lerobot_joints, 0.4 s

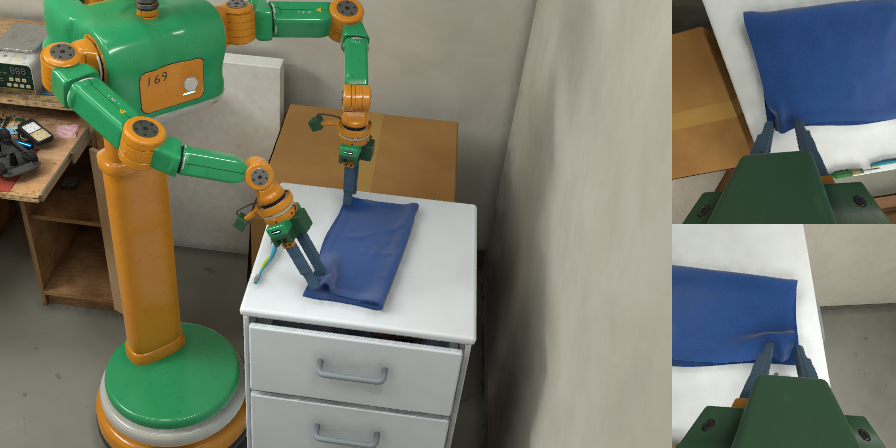R joints 75 -5 -99 53 -119 49 -145, 499 80 33, 46 26 -85, 57 -82 5, 31. L joints 92 70 -113 106 84 -69 74, 333 289 36, 0 0 -100, 61 -79 0, 30. Torso joints 806. Camera 1428 -646 1085, -61 50 -62, 61 79 5
{"right_j1.pos": 74.6, "right_j2.pos": -5.2, "right_j3.pos": -98.7, "right_j4.pos": 53.1, "right_j5.pos": -119.1, "right_j6.pos": 48.9, "right_j7.pos": -144.9, "right_grip.pos": 38, "left_j1.pos": 91.6, "left_j2.pos": 70.0, "left_j3.pos": -112.7, "left_j4.pos": 105.6, "left_j5.pos": 84.3, "left_j6.pos": -69.3, "left_j7.pos": 74.2, "left_grip.pos": 38, "t1.pos": 806.3}

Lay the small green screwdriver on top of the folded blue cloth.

{"right_j1.pos": 80.5, "right_j2.pos": -1.9, "right_j3.pos": -96.5, "right_j4.pos": 61.0, "right_j5.pos": -116.6, "right_j6.pos": 54.6, "right_j7.pos": -143.2, "right_grip.pos": 38, "left_j1.pos": 97.3, "left_j2.pos": 72.3, "left_j3.pos": -108.6, "left_j4.pos": 107.9, "left_j5.pos": 88.3, "left_j6.pos": -78.1, "left_j7.pos": 73.0, "left_grip.pos": 38, "t1.pos": 806.2}
